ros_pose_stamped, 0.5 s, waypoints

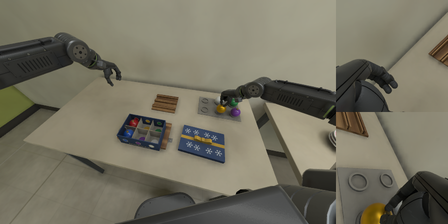R 523 -405 78, 0 1 -100, 97 26 0, 1, tips 13 28 104, 13 47 106, 5 36 58, -8 33 52, -17 33 47. L 638 150 221, 0 0 -100, -89 46 0, 38, tips 13 -14 104, 20 -64 105, 5 -64 105, -8 -34 56, -18 -33 50. Base. Camera 131 -16 526, 65 -12 -75, -18 -98 0
right_pose: {position: {x: 0.5234, y: -0.4054, z: 0.0775}, orientation: {x: -0.607, y: -0.794, z: -0.003, w: 0.001}}
right_gripper: {position: 0.0008}
right_thumb: {thumb_x: 0.0125, thumb_y: 0.0281, thumb_z: 0.1044}
right_index: {index_x: 0.0134, index_y: 0.0467, index_z: 0.1061}
right_middle: {middle_x: 0.0052, middle_y: 0.0363, middle_z: 0.0579}
right_ring: {ring_x: -0.0079, ring_y: 0.0334, ring_z: 0.0518}
right_little: {little_x: -0.0173, little_y: 0.0331, little_z: 0.0467}
left_pose: {position: {x: 0.6380, y: 0.1499, z: 0.2213}, orientation: {x: 0.519, y: -0.855, z: 0.002, w: 0.001}}
left_gripper: {position: 0.0378}
left_thumb: {thumb_x: 0.0129, thumb_y: -0.0138, thumb_z: 0.1042}
left_index: {index_x: 0.0196, index_y: -0.0642, index_z: 0.1052}
left_middle: {middle_x: 0.0053, middle_y: -0.0643, middle_z: 0.1049}
left_ring: {ring_x: -0.0083, ring_y: -0.0338, ring_z: 0.0557}
left_little: {little_x: -0.0176, little_y: -0.0326, little_z: 0.0503}
base: {forward: 0.0000, left: 0.0000, turn_left: 0.000}

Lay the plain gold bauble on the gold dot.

right_pose: {position: {x: 0.5165, y: -0.3289, z: 0.1437}, orientation: {x: -0.607, y: -0.795, z: -0.003, w: 0.001}}
right_gripper: {position: 0.0000}
right_thumb: {thumb_x: 0.0135, thumb_y: 0.0341, thumb_z: 0.1033}
right_index: {index_x: 0.0144, index_y: 0.0397, index_z: 0.1041}
right_middle: {middle_x: 0.0052, middle_y: 0.0373, middle_z: 0.0562}
right_ring: {ring_x: -0.0089, ring_y: 0.0344, ring_z: 0.0504}
right_little: {little_x: -0.0173, little_y: 0.0341, little_z: 0.0452}
left_pose: {position: {x: 0.6374, y: 0.1500, z: 0.2219}, orientation: {x: 0.519, y: -0.855, z: 0.002, w: 0.000}}
left_gripper: {position: 0.0381}
left_thumb: {thumb_x: 0.0131, thumb_y: -0.0136, thumb_z: 0.1042}
left_index: {index_x: 0.0198, index_y: -0.0637, index_z: 0.1054}
left_middle: {middle_x: 0.0052, middle_y: -0.0637, middle_z: 0.1053}
left_ring: {ring_x: -0.0084, ring_y: -0.0339, ring_z: 0.0562}
left_little: {little_x: -0.0173, little_y: -0.0326, little_z: 0.0504}
